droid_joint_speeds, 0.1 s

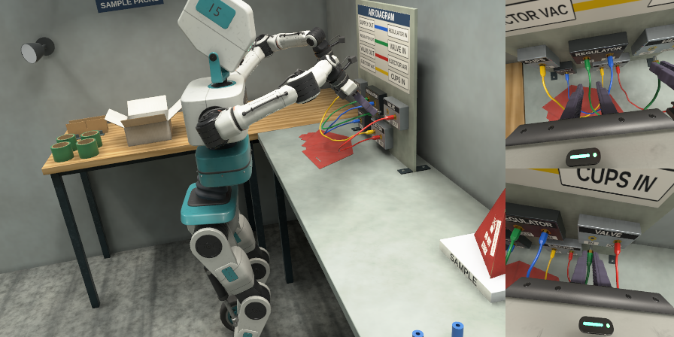R joints 110 1 -98 77 -107 72 -108, 608 84 213, 64 11 -76, 16 -99 0, 13. L joints 127 49 -106 102 93 -85 -120, 539 267 250, 42 8 -90, 18 -98 0, 32. Torso joints 368. Base. Camera 264 -1702 795, -7 92 -39, 99 2 -12

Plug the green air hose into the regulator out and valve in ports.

[-0.07, -0.08, -0.01, -0.32, 0.01, -0.10, -0.21, 1.00, 0.01, 0.00, 0.00, 0.01, 0.00, 0.00, 0.01, 0.75, 0.000, 0.000, 0.000, 0.00]
